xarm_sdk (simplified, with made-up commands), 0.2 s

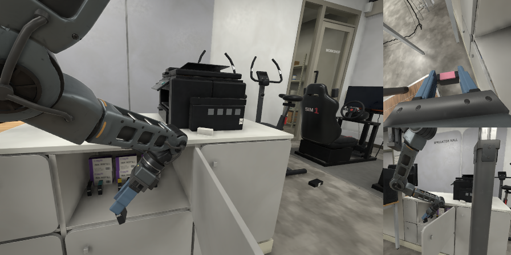R 588 91 162, 7 67 -74, 94 -30 -18, 51. Camera 149 156 480, 81 -54 -24, -54 -84 5
arm.set_servo_cartesian([588.3, 90.8, 162.4, -166.5, -40.4, 63.3])
arm.set_gripper_position(462)

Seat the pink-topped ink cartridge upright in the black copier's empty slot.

arm.set_servo_cartesian([588.0, 90.3, 183.4, -166.4, -40.4, 63.3])
arm.set_gripper_position(437)
